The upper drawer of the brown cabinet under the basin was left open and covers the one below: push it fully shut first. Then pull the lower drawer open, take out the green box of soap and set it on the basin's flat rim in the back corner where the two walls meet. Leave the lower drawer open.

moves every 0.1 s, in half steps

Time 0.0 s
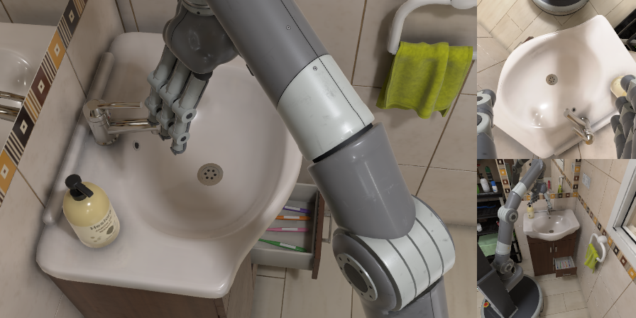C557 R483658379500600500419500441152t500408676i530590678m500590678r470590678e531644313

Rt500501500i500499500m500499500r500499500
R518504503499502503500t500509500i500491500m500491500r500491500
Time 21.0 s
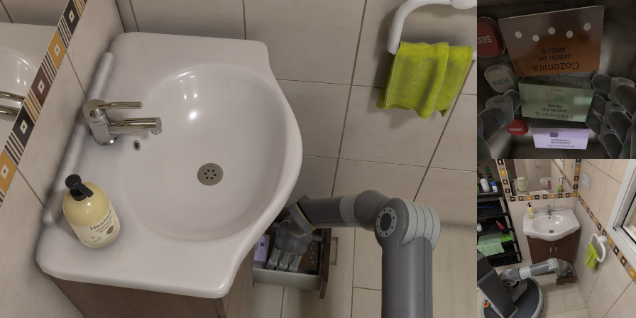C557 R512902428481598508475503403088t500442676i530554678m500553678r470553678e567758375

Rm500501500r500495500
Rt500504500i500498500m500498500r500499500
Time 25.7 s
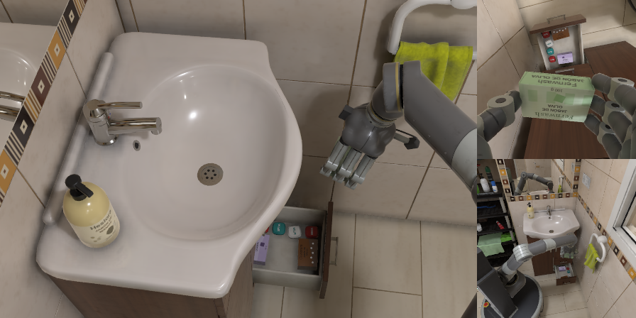C557 R544766424475596511460500408085t500444676i530552678m500552678r470551678e587679323

R500460500e502460499
R500460500e499458498
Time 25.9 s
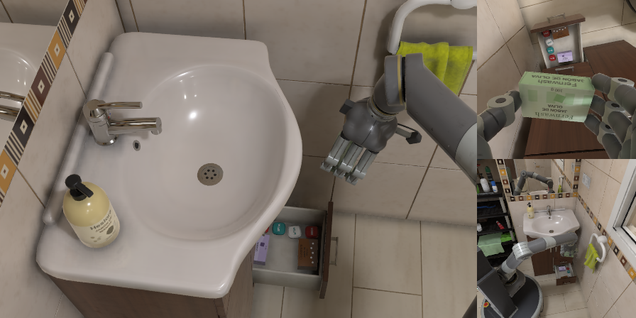C557 R544762424475596511460500408085t500444676i530552678m500552678r470551678e588675323

R499458498e499458498
R500458500e499460498
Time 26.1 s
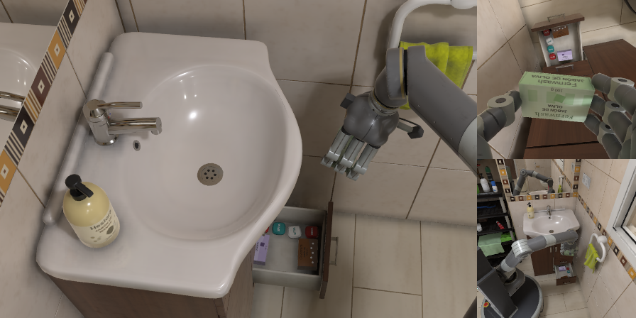C557 R544757423475596511460500408085t500444676i530552678m500552678r470551678e587670323

R500460500e500462500
R500462500e502462499
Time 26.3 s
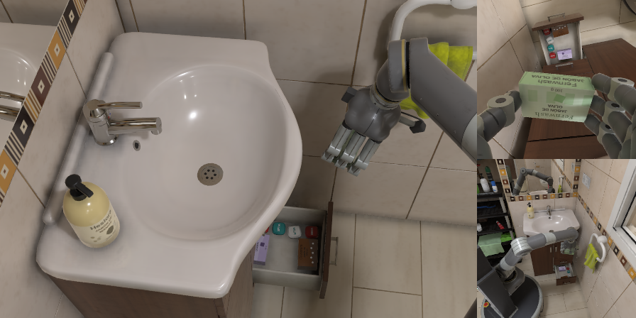C557 R544753423475596511460500408085t500444676i530552678m500552678r470551678e587666323

R500462500e502460499
R500458500e499458498
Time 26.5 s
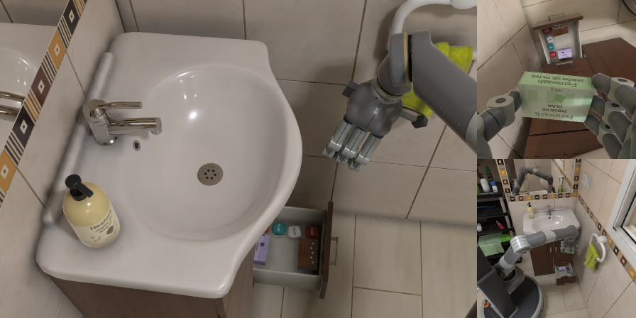C557 R544749424475596511460500408085t500444676i530552678m500552678r470551678e587661323

R500458500e499458498
R500458500e499458498
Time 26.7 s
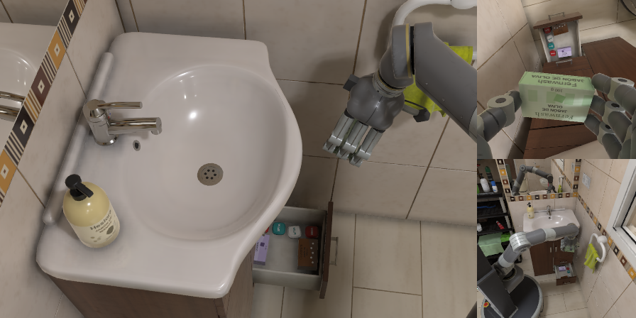C557 R544744424475596511460500408085t500444676i530552678m500552678r470551678e587656323

R500458500e500460500
R500460500e502460499
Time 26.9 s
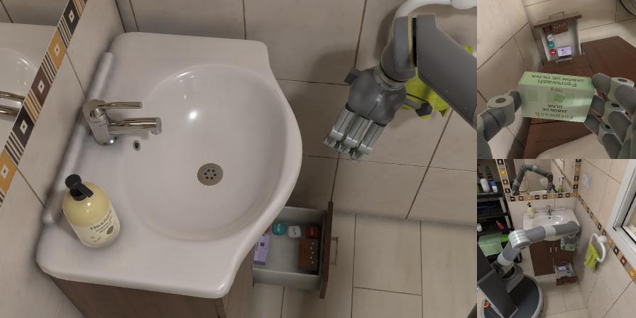C557 R544739424475596511460500408085t500444676i530552678m500552678r470551678e587652323

R500460500e502458499
R500458500e499458498
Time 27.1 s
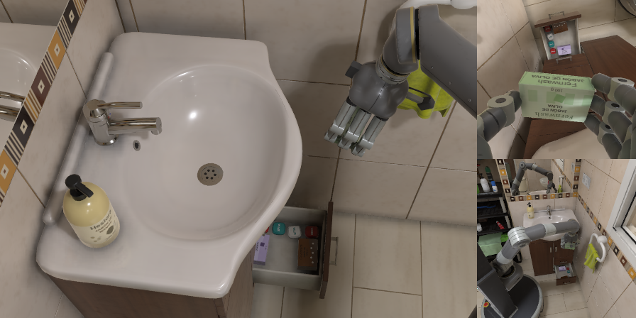C557 R544735424475596511460500408085t500444676i530552678m500552678r470551678e587647323

R500460500e499460498
R500460500e499460498
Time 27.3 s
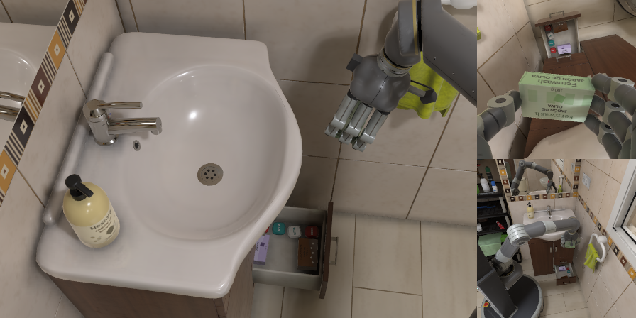C557 R544730424475596511460500408085t500444676i530552678m500552678r470551678e587643323

R500458500e501460497
R500458500e502460499
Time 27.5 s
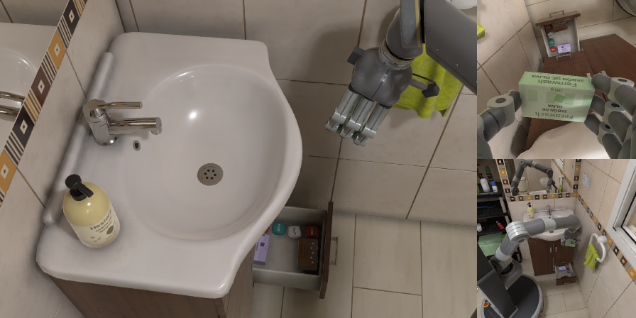C557 R544726424475596511460500408085t500444676i530552678m500552678r470551678e587638323

R500458500e502458499
R500458500e499458498
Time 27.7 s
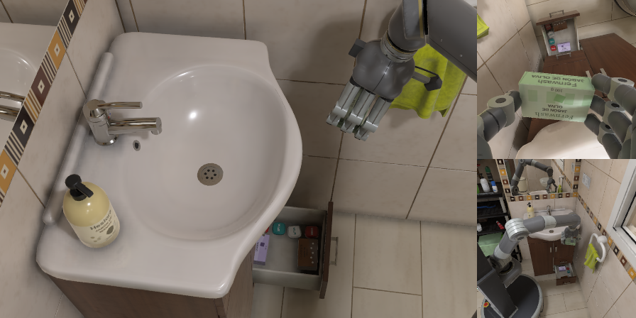C557 R544721424475596511460500408085t500444676i530552678m500552678r470551678e588634323

R499458498e499460498
R500460500e499460498
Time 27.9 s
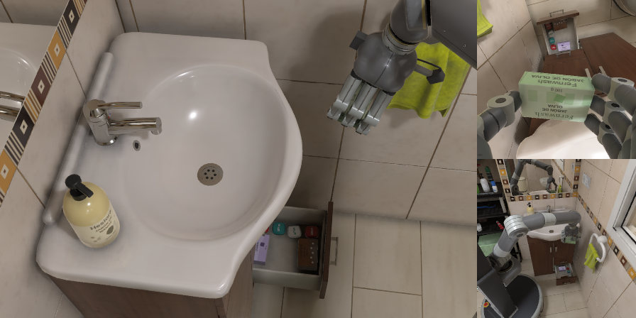C557 R544716423475596511460500408085t500444676i530552678m500552678r470551678e587629323

R500462500e500460500
R500462500e502460499
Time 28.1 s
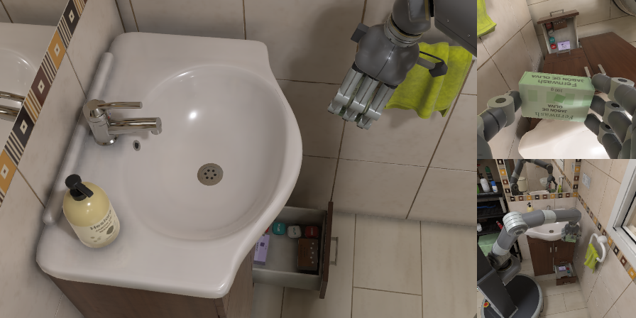C557 R544712424475596511460500408085t500444676i530552678m500552678r470551678e587625323

R500462500e502460499
R500464500e502460499
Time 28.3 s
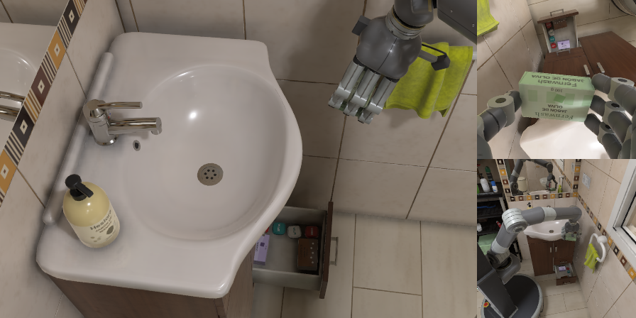C557 R544708424475596511460500408085t500444676i530552678m500552678r470551678e588620323

R500470500e503462501
R500478500e502472499
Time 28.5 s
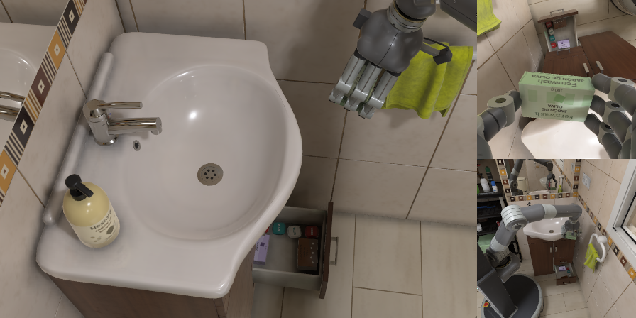C557 R544704424475596511460500408085t500444676i530552678m500552678r470551678e588616324

R500486500e499486498
R500492500e499494498
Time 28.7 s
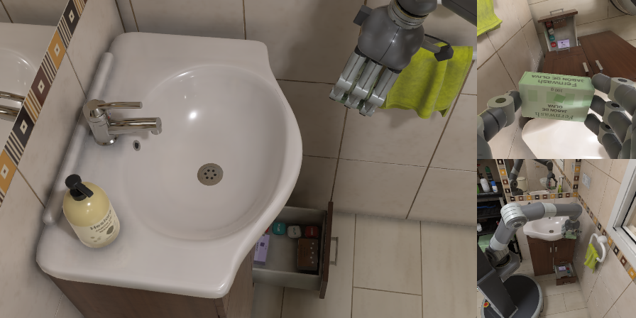C557 R544703424475596511460500408085t500444676i530552678m500552678r470551678e588614324

hold
hold
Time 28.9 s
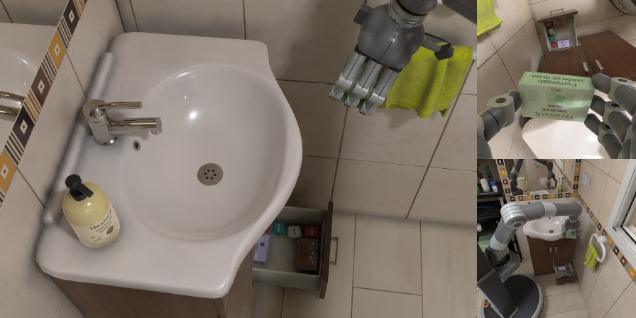C557 R544703424475596511460500408085t500444676i530552678m500552678r470551678e588614324

R474498504500504500500
R446496510500510500500
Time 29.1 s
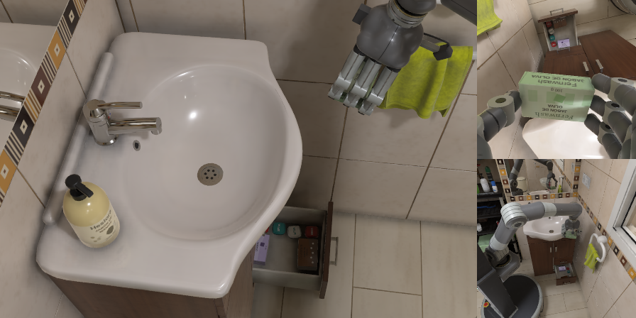C557 R542703424475596511459500409085t500444676i530552678m500552678r470551678e587614324

R420496514502514499500
R406494517503516501500
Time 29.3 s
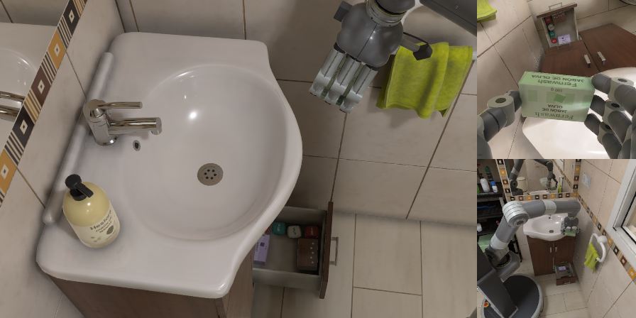C557 R533703426476596513454500411085t500444676i530552678m500552678r470551678e583614327

R399494519501518502500
R397496520501518502500
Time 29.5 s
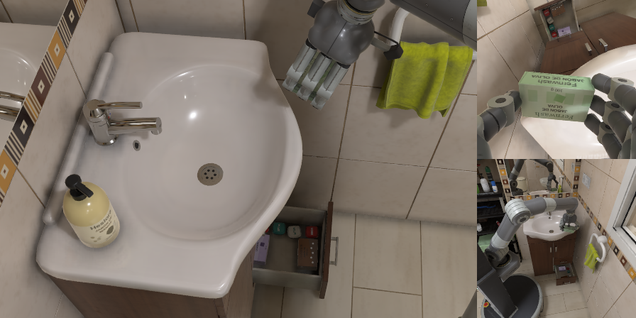C557 R522702428476596514448500415085t500444676i530552678m500552678r470551678e578614330

R397496520503518501500
R396494518503518501500
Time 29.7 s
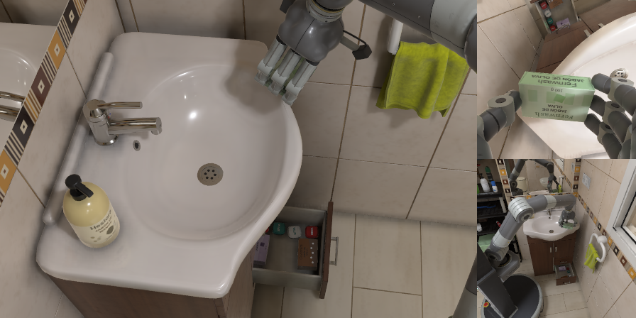C557 R510702431477596516442500419085t500444676i530552678m500552678r470551678e572615334

R397496520503518501500
R397496520503518501500
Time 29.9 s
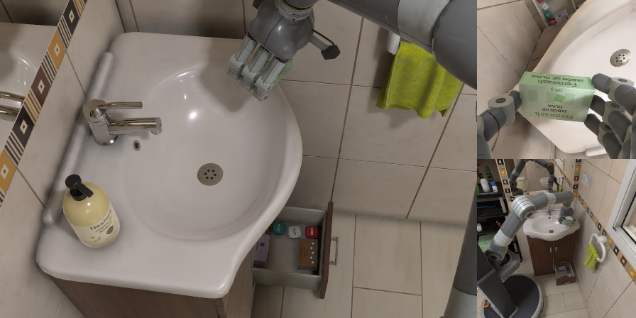C557 R499702433478596518436500423085t500444676i530552678m500552678r470551678e566617338

R397494520503518501500
R397494520503518501500
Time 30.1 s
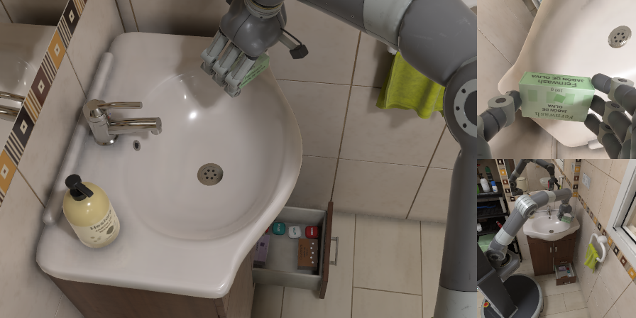C557 R487701435479596520431500428085t500444676i530552678m500552678r470551678e559619342

R397496520503518501500
R399496519503518501500
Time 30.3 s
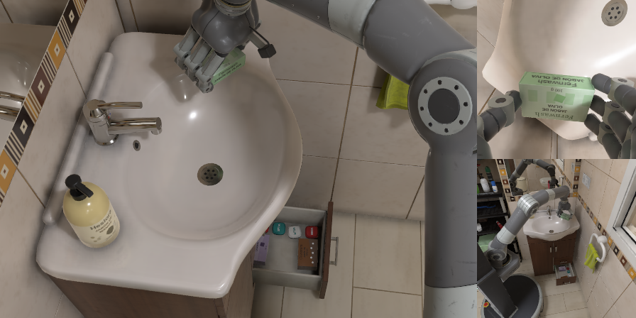C557 R476701438480596522426500433085t500444676i530552678m500552678r470551678e550622346

R397496520503518501500
R398500524503518501500
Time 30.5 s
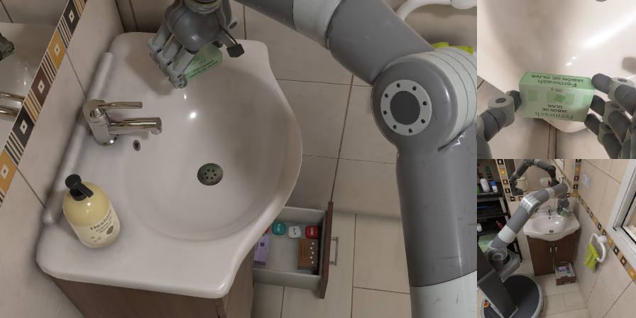C557 R464700440482595523421500438085t500444676i530552678m500552678r470551678e541627349

R408514535503518501500
R421524548503518501500
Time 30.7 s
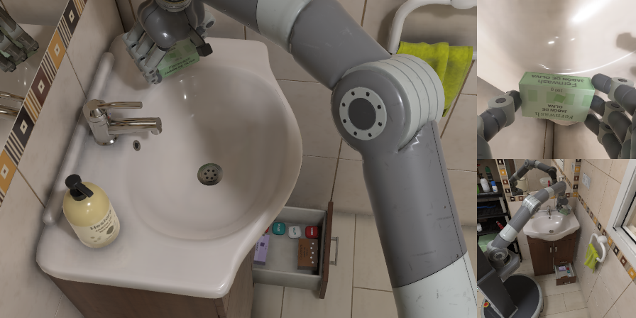C557 R454702444483595525417500444085t500444676i530552678m500552678r470551678e531634353

R441534556501516502500
R457538554503514501500
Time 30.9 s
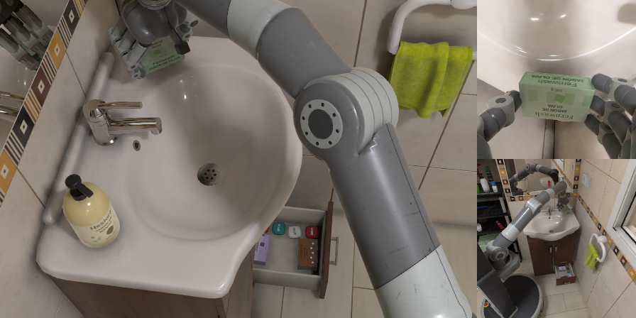C557 R447705450485596525413500450085t500444676i530552678m500552678r470551678e521644357

R474534542503510501500
R484526527
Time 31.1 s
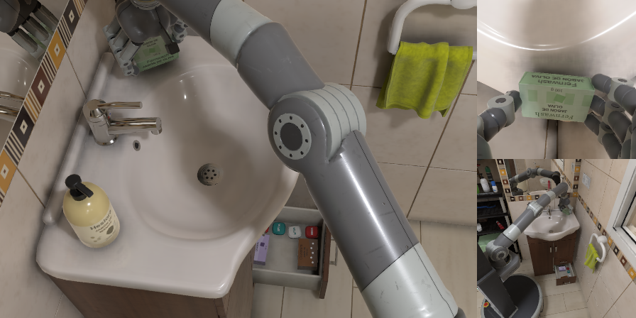C557 R443710455486595526411500454085t500444676i530552678m500552678r470551678e514653359

R493522517
R496520512502500499500
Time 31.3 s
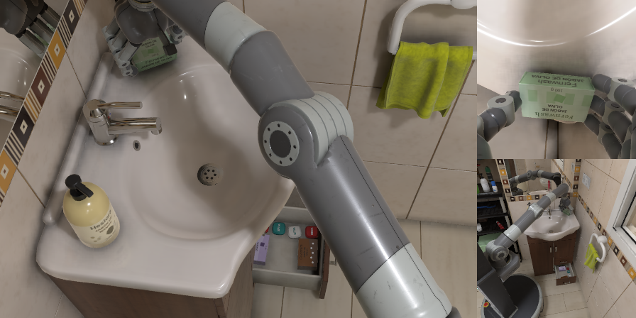C557 R442712457486595527411500454085t500444676i530552678m500552678r470551678e512657360

R497512505
hold
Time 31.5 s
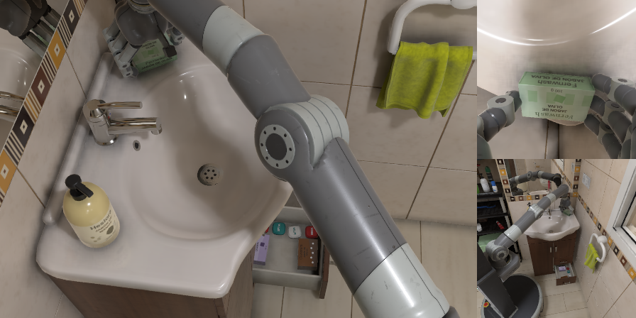C557 R442714458486595527411500454085t500444676i530552678m500552678r470551678e511659360

hold
hold
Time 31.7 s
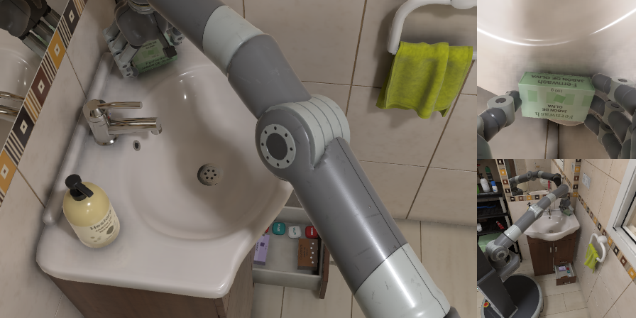C557 R442714457486595527411501454085t500444676i530552678m500552678r470551678e511658360

Rt500509500i500495500m500495500r500495500
R498500501t500501500i500499500m500499500r500499500
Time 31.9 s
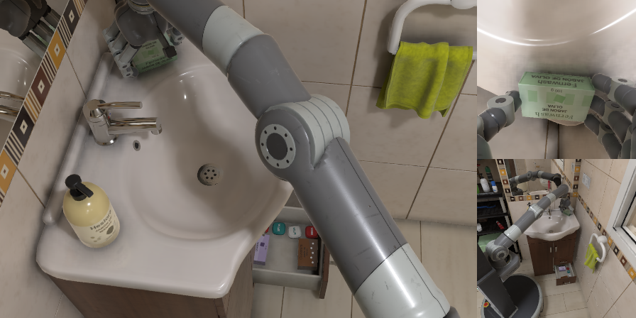C557 R442713457486595527411501454086t500443676i530552678m500552678r470551678e511658360

R498498501t500499500i500501500m500501500r500501500
R500496500t500498500i500503500m500503500r500503500
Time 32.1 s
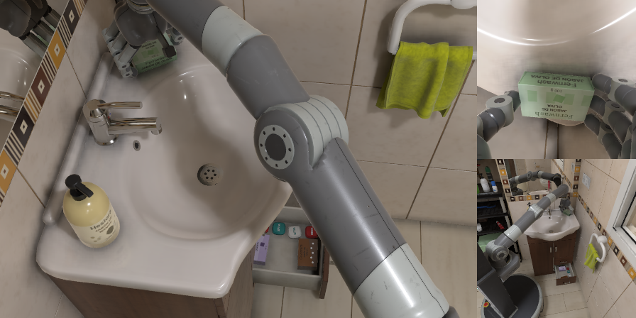C557 R442713457486595527411500454088t500442676i530553678m500553678r470552678e511659360

R503486497t500497500i500504500m500504500r500504500
R504472494t500493500i500508500m500508500r500509500
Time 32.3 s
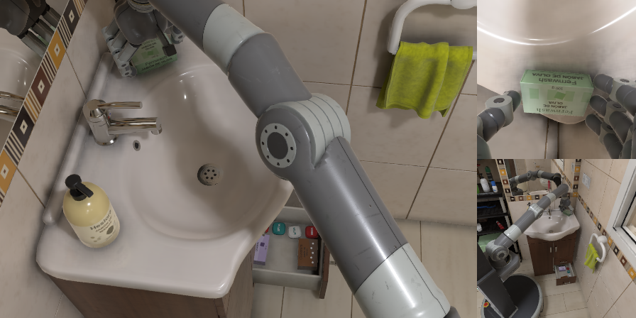C557 R442711457486595527411500454092t500441676i530556678m500555678r470554678e511658360

R508456487t500487500i500513500m500514500r500515500
R512448479t500490500
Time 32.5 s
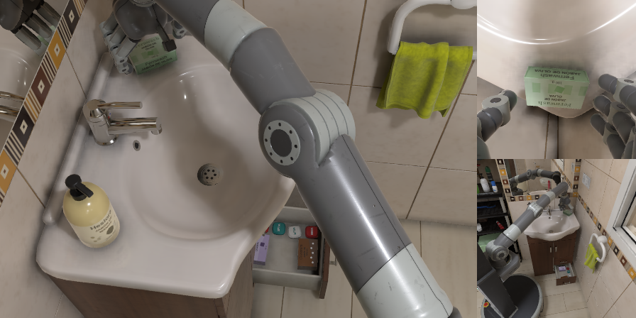C557 R443706455486595527411500454107t500434676i530563678m500564678r470563678e512655359

R524442465e549430484
R532446451
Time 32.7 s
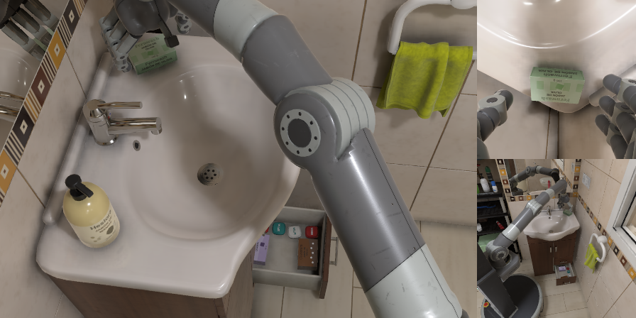C557 R446700451486595528411500454114t500430676i530567678m500568678r470568678e517647357

R539448441
R542452435
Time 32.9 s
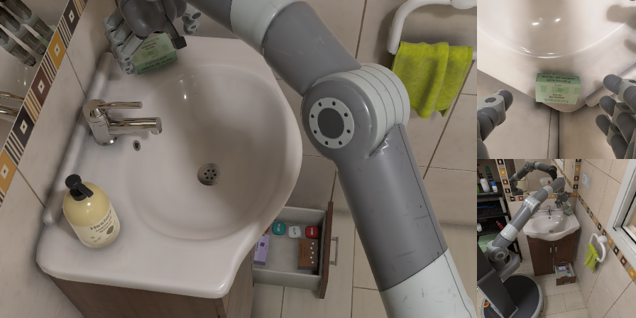C557 R450695444486595528411500454115t500430676i530567678m500568678r470568678e525636353

R541456440
R535462448
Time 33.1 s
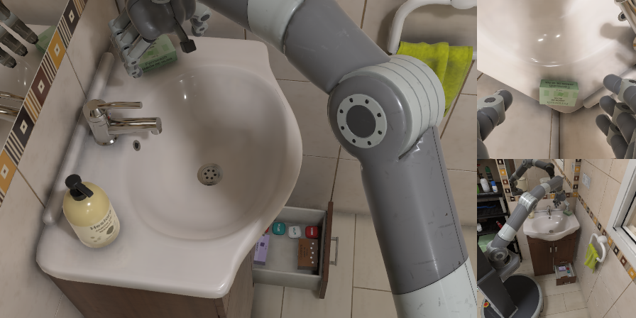C557 R455690437486595528411500454115t500430676i530568678m500568678r470568678e532627348

R525472460
R518480473
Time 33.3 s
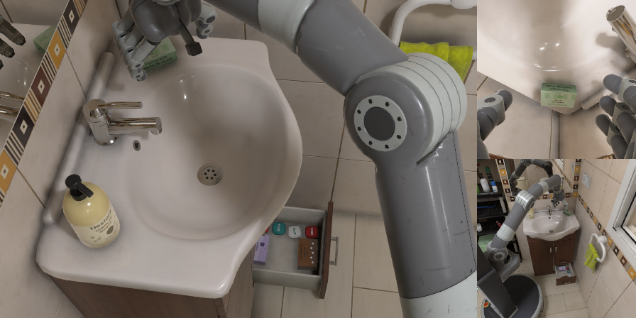C557 R457687433486595528411500454115t500430676i530568678m500568678r470568678e535623343

R509492489
R501500497
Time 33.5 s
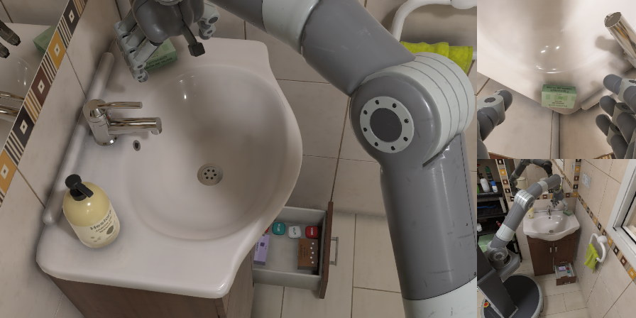C557 R458686432486595528411500454115t500430676i530568678m500568678r470568678e536621342

hold
R500498500
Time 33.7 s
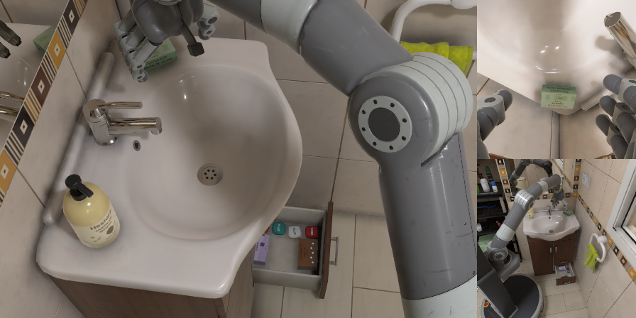C557 R458686432486595527411500454115t500430676i530568678m500568678r470568678e536621342

hold
hold
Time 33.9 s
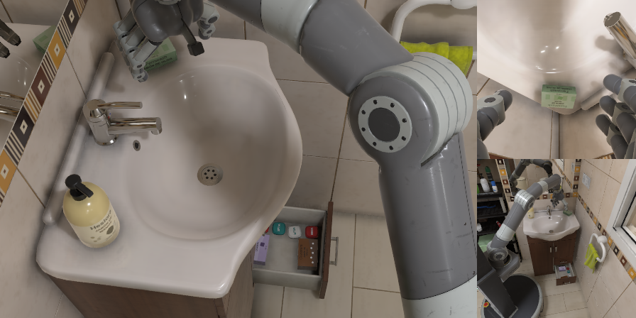C557 R458686432486595527411500454115t500430676i530568678m500568678r470568678e536621342

hold
hold
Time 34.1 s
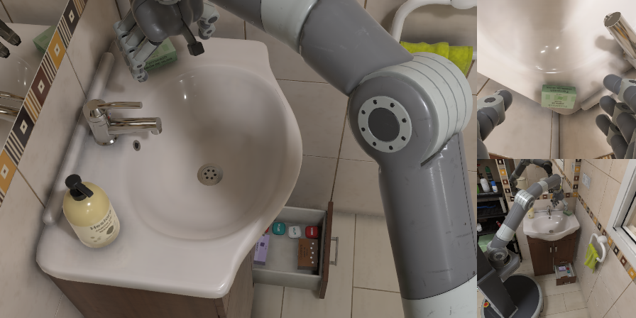C557 R458686432486595527411500454115t500430676i530568678m500568678r470568678e536621342

hold
hold
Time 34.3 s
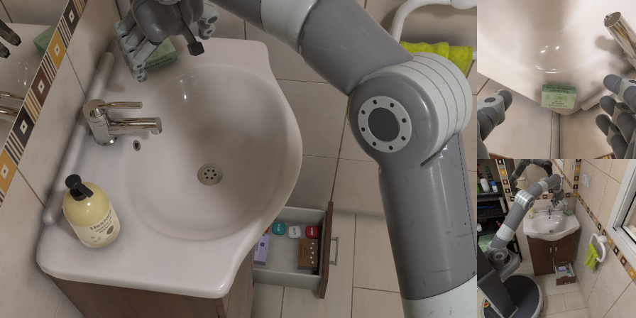C557 R458686432486595527411500454115t500430676i530568678m500568678r470568678e536621342

hold
hold
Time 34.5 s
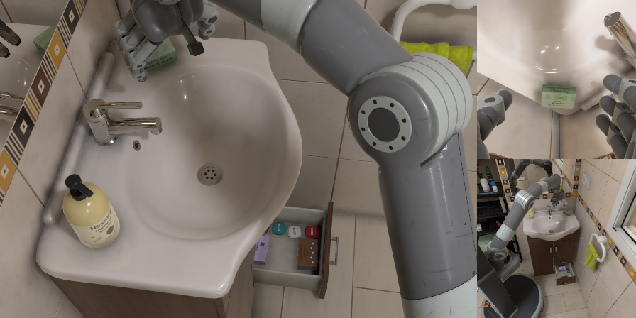C557 R458686432486595527411500454115t500430676i530568678m500568678r470568678e536621342

done
